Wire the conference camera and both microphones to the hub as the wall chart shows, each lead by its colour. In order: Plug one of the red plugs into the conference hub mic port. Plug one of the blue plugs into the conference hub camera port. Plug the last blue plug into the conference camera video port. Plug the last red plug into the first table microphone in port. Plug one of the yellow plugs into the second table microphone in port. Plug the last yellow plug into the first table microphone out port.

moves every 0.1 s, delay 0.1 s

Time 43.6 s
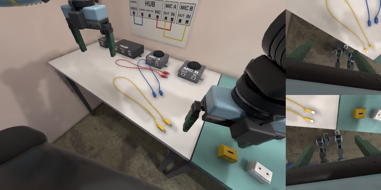C548 R540564275501600501595500469110e613521252 L461547342500600500595500469110e396511304

hold
B500501499
B502504498
B504507497
B506511495
B507514492
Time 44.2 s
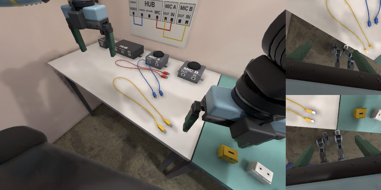C548 R540564275500600501595500469110e613521252 L461547342500600501595500469110e395511305

B509517490
B511521489
B512524488
B514526486
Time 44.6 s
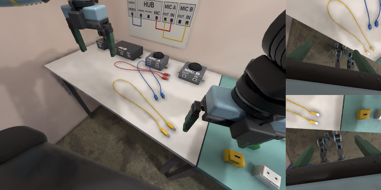C548 R540564275500600501595500469110e612521253 L461547342500600501595500469110e395511306

B515528485
B516531484
B517533483
B519535482
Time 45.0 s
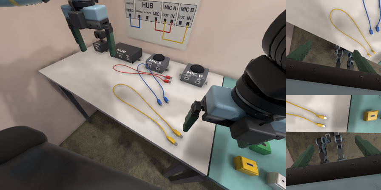C548 R540564275500600501595500469110e612521253 L461547342500600501595500469110e395511306

B520536481
B520537480
B520537480
B520538480
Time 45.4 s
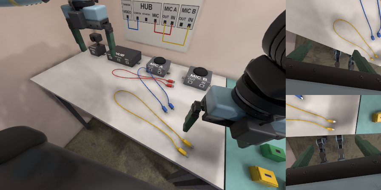C548 R540564275500600501595500469110e612521253 L461547342500600500595500469110e395511306

B520538480
B520538480
B520537480
B520536480
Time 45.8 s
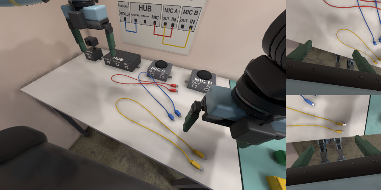C548 R540564275501600501595500469110e612521253 L461547342500600501595500469110e395511306

B519535481
B518534482
B516532483
B515530484
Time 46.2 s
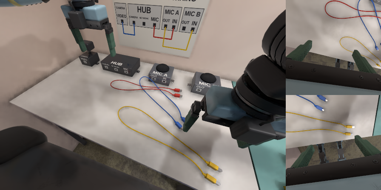C548 R540564275501600501595500469110e612521252 L461547342500600500595500469110e395511306

B514527486
B513525487
B512522489
B510519490
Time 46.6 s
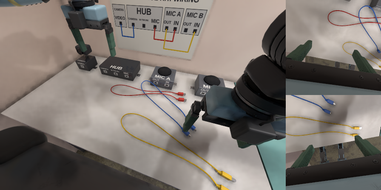C548 R540564275501600501595500469110e612521252 L461547342500600500595500469110e395511305

B508515492
B506512493
B505509495
B503506497
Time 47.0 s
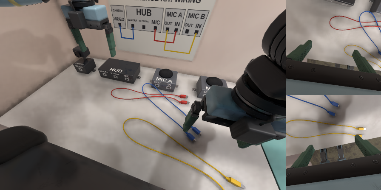C548 R540564275501600501595500469110e613521252 L461547342501600500595500469110e396511304

hold
hold
hold
hold
